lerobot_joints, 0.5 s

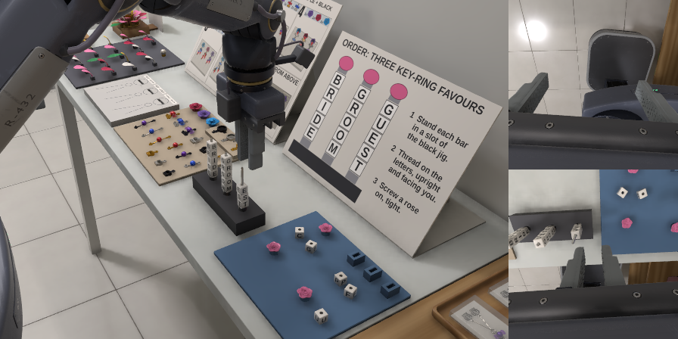R joints -23 54 4 73 -24 64 30, 534 8 148, 0 0 -100, 14 -99 0, 20. L joints -15 -10 -2 132 -22 64 24, 261 217 230, 0 0 -100, 0 -100 0, 110. Torso joints 530. Base. Camera 230 -654 615, 35 75 -56, 91 -42 0
{"right_j1.pos": -23.3, "right_j2.pos": 53.9, "right_j3.pos": 4.1, "right_j4.pos": 72.6, "right_j5.pos": -23.8, "right_j6.pos": 64.5, "right_j7.pos": 30.3, "right_grip.pos": 19, "left_j1.pos": -15.2, "left_j2.pos": -10.1, "left_j3.pos": -2.2, "left_j4.pos": 132.2, "left_j5.pos": -22.2, "left_j6.pos": 64.4, "left_j7.pos": 23.8, "left_grip.pos": 100, "t1.pos": 530.5, "forward.pos": 0.0, "left.pos": 0.0, "turn_left.pos": 0.0}

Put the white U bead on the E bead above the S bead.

{"right_j1.pos": -12.0, "right_j2.pos": 50.1, "right_j3.pos": 1.3, "right_j4.pos": 82.5, "right_j5.pos": -25.4, "right_j6.pos": 54.7, "right_j7.pos": 22.6, "right_grip.pos": 19, "left_j1.pos": -15.2, "left_j2.pos": -10.1, "left_j3.pos": -2.2, "left_j4.pos": 132.2, "left_j5.pos": -22.2, "left_j6.pos": 64.4, "left_j7.pos": 23.9, "left_grip.pos": 100, "t1.pos": 530.5, "forward.pos": 0.0, "left.pos": 0.0, "turn_left.pos": 0.0}
